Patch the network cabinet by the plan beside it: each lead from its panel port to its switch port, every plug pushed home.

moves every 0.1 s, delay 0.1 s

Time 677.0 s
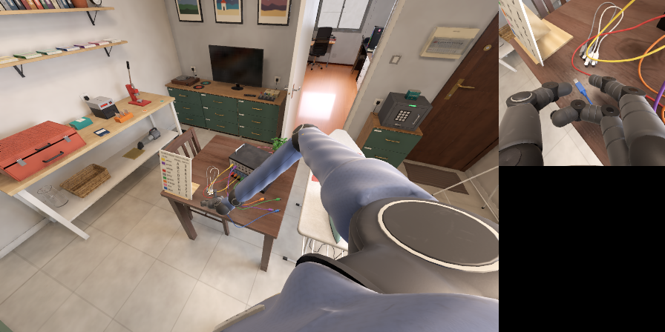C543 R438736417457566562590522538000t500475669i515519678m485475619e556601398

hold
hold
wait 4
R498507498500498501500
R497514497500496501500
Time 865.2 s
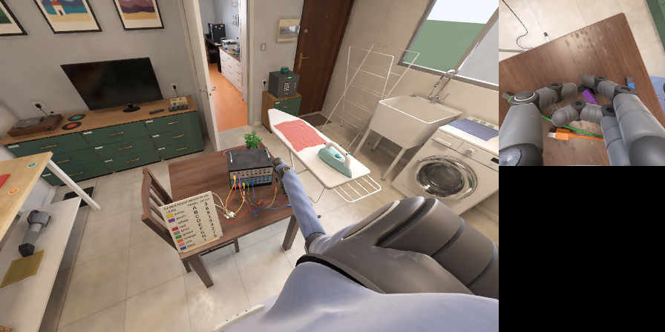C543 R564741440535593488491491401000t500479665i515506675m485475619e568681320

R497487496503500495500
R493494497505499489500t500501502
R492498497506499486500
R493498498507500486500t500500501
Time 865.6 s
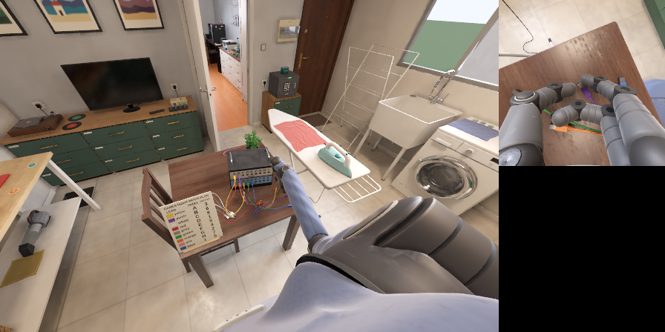C543 R563737439545589494491497400000t500480668i515506675m485475619e577679321

R493498497507500487500t500500501
R492497497506499487500
R492497496506499487500
R492498497506500487500
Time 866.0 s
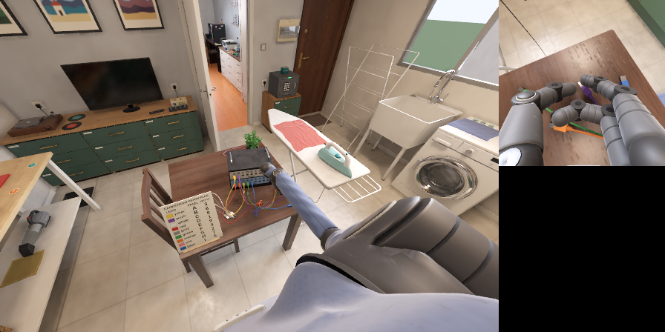C543 R560736438562578502493509401000t500480669i515506675m485475619e587673327

R493498497506500487500e512482523
R493498497506500489500
R496498498504500493500
R498499498501500497500
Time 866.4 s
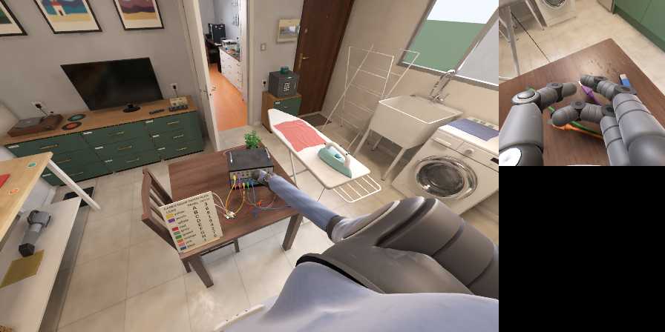C543 R557736437575566509496519402000t500480669i515506675m485475619e591667335

hold
hold
hold
Rt500498500i500508502
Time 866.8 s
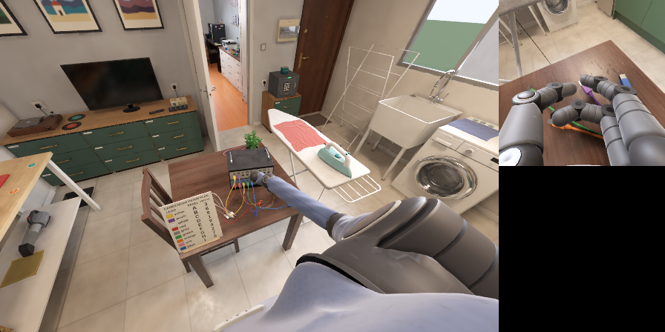C543 R557736437576565509496519402000t500480669i515506675m485475619e591667336

Ri500511502
Ri500511502
Ri500507501
hold
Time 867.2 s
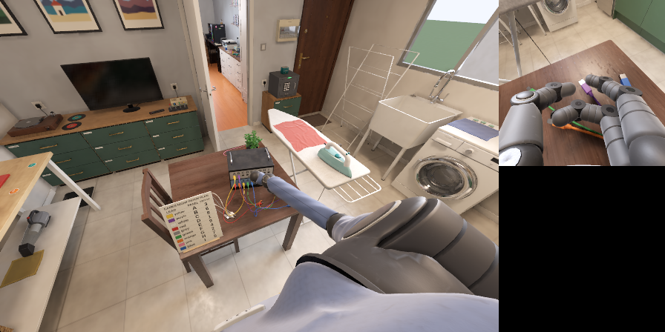C543 R557736437576565509496519402000t500478669i515517677m485475619e591667336

hold
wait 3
R498507493500496500500
R497516488500493500500
R498517489
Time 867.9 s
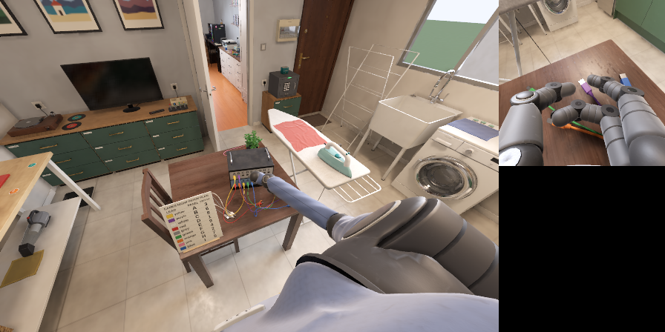C543 R556739436575565512500519402000t500478669i515518678m485475619e593667334

R500512496
R502506501
R504502502
R505499502
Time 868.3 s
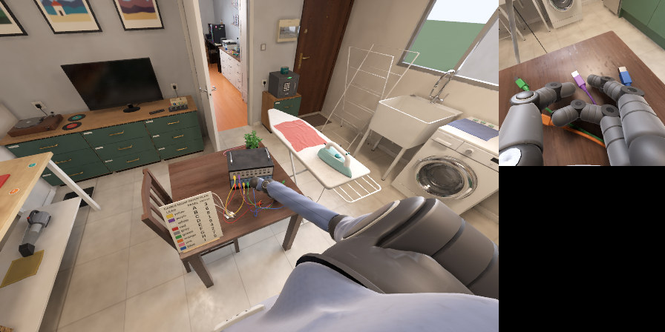C543 R557744435575564514502519402000t500478669i515518678m485475619e593667334

R504499501
R503498501
R502498500
R501498500
